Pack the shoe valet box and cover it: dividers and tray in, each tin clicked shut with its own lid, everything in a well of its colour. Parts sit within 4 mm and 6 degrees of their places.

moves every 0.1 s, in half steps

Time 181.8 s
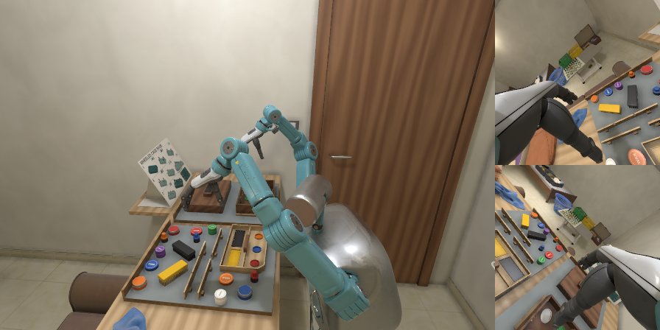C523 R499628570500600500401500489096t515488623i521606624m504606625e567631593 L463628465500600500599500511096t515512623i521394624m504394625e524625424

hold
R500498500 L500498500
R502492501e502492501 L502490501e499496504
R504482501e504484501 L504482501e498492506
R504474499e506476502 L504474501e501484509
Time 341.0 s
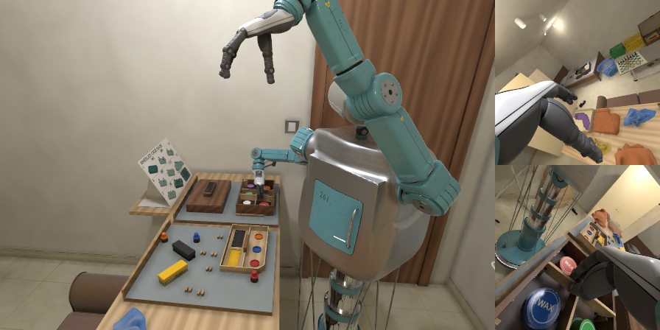C523 R513695601501600497491497400000t515538624i524553626m506553625e565633587 L501520415484598490582519554096t515512623i521394624m504394625e573534426

R497512501
R499514502
R500514500
R500512500
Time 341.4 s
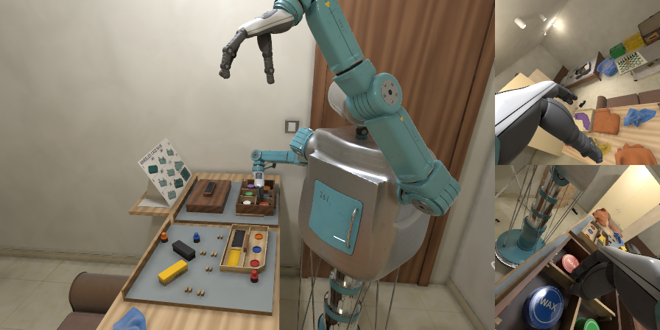C523 R513698601501600497491497400000t515538624i524553626m506553625e565634587 L501520415484598490582519554096t515512623i521394624m504394625e573534426

R500508500
hold
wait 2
R499500502t501512496i498491497m500495498
R500498500t500505498i499496498m500498499
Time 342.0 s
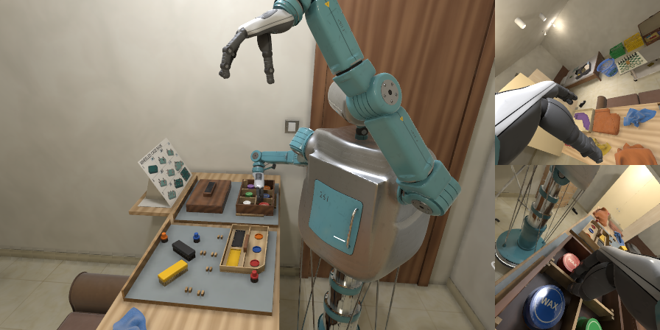C523 R513699601501600497491497400000t515538624i524553626m507554625e564634587 L501520415484598490582519554096t515512623i521394624m504394625e573534426

R500496500t500499500i500500499m500500499
Rt500499500i500501500m500501500
R499494502t500499500i500502500m500502500
R500492500t500498500i500502500m500502500
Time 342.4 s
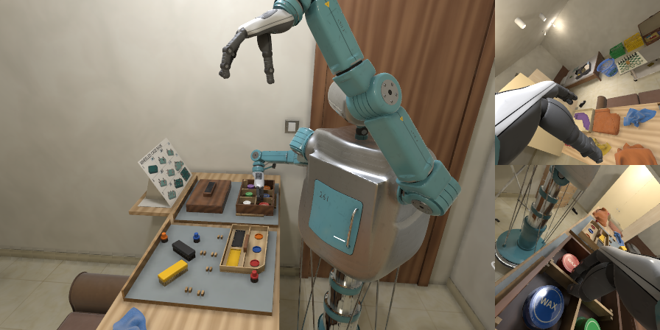C523 R513698601501600497491497400004t515536624i524555626m507556625e565634587 L501520415484598490582519554096t515512623i521394624m504394625e573535426

R500494500t500495500i500505500m500505500
Rt500490500i500513500m500511500
Rt500489500m500512500
Rt500492500i500510499
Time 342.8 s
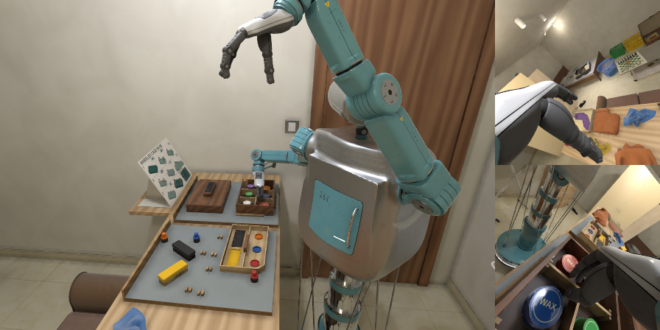C523 R513697601501600497491497400025t515527624i524567626m507566625e565634587 L501520415484598490582519554096t515512623i521394624m504394625e573535426

Rm500505500
Ri500502500
R500496500 L500496500
R500482500e499492496 L502482501e508480507
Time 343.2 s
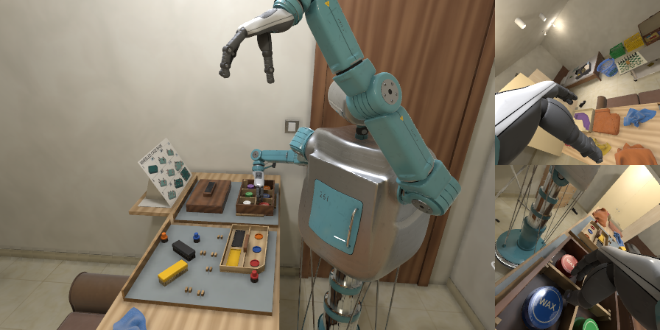C523 R513697601501600497491497400030t515524624i524570625m507569625e565633587 L501519415484598490582519554096t515512623i521394624m504394625e573534426

R500466500e500482494 L504466501e506466506
R500456500e499472496 L504454501e508456507
R502454501e501466496 L501450503e510450508
R500458500e499464497 L503454503e506452506
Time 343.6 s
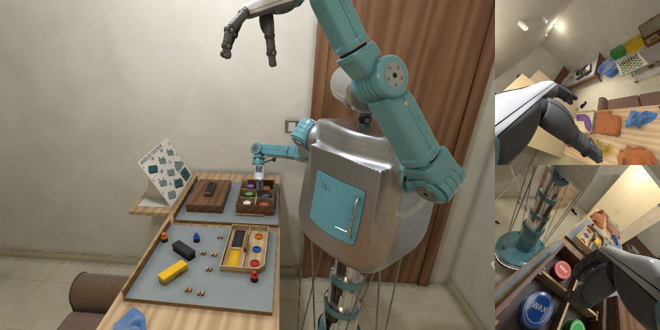C523 R513687601501600497491497400030t515524624i524570626m507569625e565628586 L502510416483598489582520553096t515512623i521394624m504394625e575525427

R500472500e499476497 L503468503500500500500e503468503
Re499492497 L501486503e501488503
hold
L500500500
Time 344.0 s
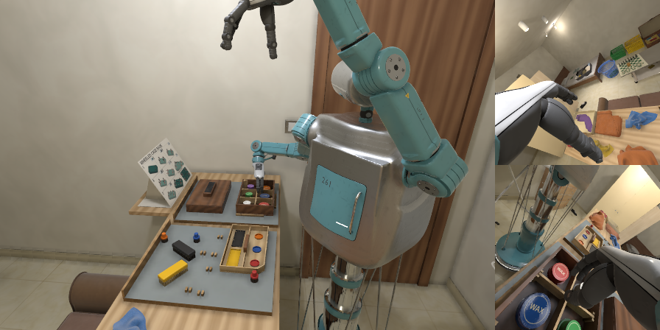C523 R513685601501600497491497400030t515524624i524570626m507569625e565625586 L502507416483598490582520553096t515512623i521394624m504394625e575521428

hold
hold
R485500482500490500500
R469502462500480500500
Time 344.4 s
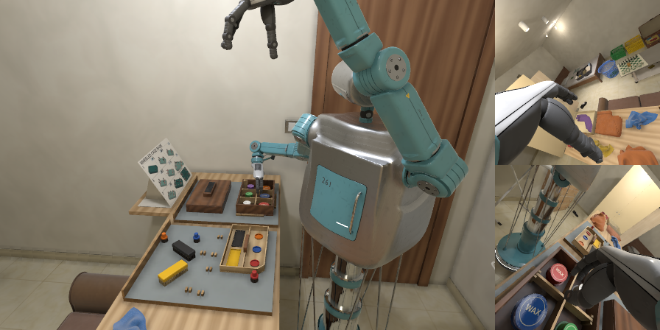C523 R511685598501600497496497400030t515524624i524570626m507569625e564625586 L502507416483598489582520553096t515512623i521394624m504394625e575521428

R453504446500472500500e469500504
R448506436500466500500e461492508
R450506430500464500500e458498505
R455506427500464500500e456502500
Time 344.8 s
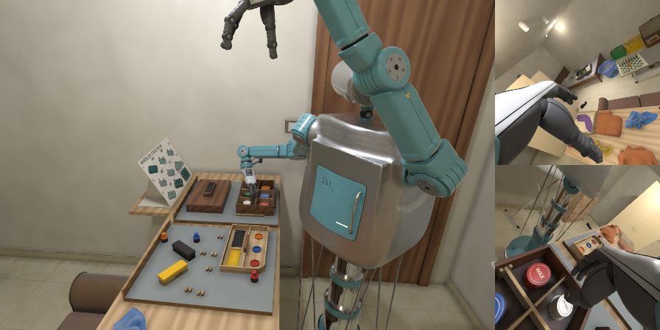C523 R500686585502600498520498402030t515524624i524570626m507570625e556625586 L502507416483598489582520554096t515512623i521394624m504394625e575521428

R460504427500462500500e454494503
R463504428499462502500e454490505
R468506428499464502500e454496497
R471506424499464502500
